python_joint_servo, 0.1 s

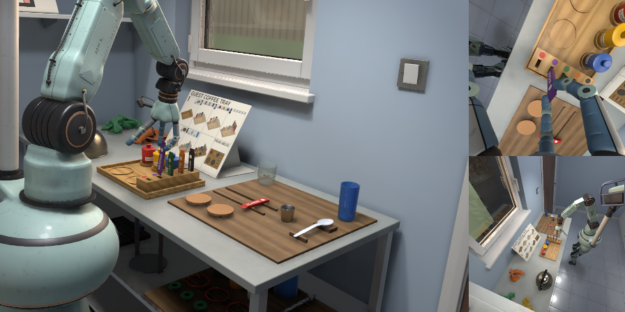R joints -22 18 116 14 41 11, 390 205 171, -3 19 -98, 100 0 -3, 88, tips 0 -115 125, 17 10 147, -18 10 147. Torso joints 319. Base. Camera -398 -1020 560, 64 71 -28, 75 -66 5
arm.servo_j([-0.380, 0.319, 2.023, 0.244, 0.708, 0.198])
arm.gripper.move(0.088)
arm.move_thumb(0.000, -0.115, 0.125)
arm.move_index(0.017, 0.010, 0.147)
arm.move_middle(-0.018, 0.010, 0.147)
torso.move(0.319)
base.move(0.000, 0.000, 0.000)

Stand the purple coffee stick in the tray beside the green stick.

arm.servo_j([-0.373, 0.325, 2.038, 0.257, 0.682, 0.175])
arm.gripper.move(0.086)
arm.move_index(0.016, 0.009, 0.146)
arm.move_middle(-0.017, 0.009, 0.147)
